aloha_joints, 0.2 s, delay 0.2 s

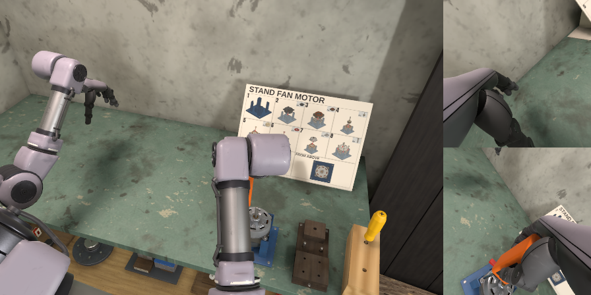R joints 15 48 122 65 -87 -10, 482 -356 249, 3 -3 -100, 77 64 1, 35, tips 23 22 124, 23 73 126, 5 71 125, -13 68 121, -32 67 110. L joints 34 -17 99 -17 -96 -3, 597 177 236, 0 0 -100, -100 0 0, 96, tips 15 12 123, 26 -105 124, 5 -106 125, -16 -106 122, -40 -102 103. Torso joints 738. Base. Camera -10 -533 810, 69 32 -64, 44 -90 2
[0.591, -0.293, 1.734, -0.294, -1.673, -0.047, 1.00, 0.015, 0.012, 0.123, 0.026, -0.105, 0.124, 0.005, -0.106, 0.125, -0.016, -0.106, 0.122, -0.040, -0.102, 0.103, 0.263, 0.840, 2.133, 1.141, -1.521, -0.182, 0.36, 0.023, 0.022, 0.124, 0.023, 0.073, 0.126, 0.005, 0.071, 0.125, -0.013, 0.068, 0.121, -0.032, 0.067, 0.110, 0.738, 0.000, 0.000, 0.000]

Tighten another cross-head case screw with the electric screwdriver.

[0.591, -0.293, 1.734, -0.294, -1.672, -0.047, 1.00, 0.015, 0.012, 0.123, 0.026, -0.105, 0.124, 0.005, -0.106, 0.125, -0.016, -0.106, 0.122, -0.040, -0.102, 0.103, 0.267, 0.850, 2.134, 1.150, -1.520, -0.179, 0.21, 0.020, 0.058, 0.110, 0.021, 0.050, 0.119, 0.004, 0.060, 0.122, -0.013, 0.066, 0.120, -0.033, 0.066, 0.110, 0.738, 0.000, 0.000, 0.000]
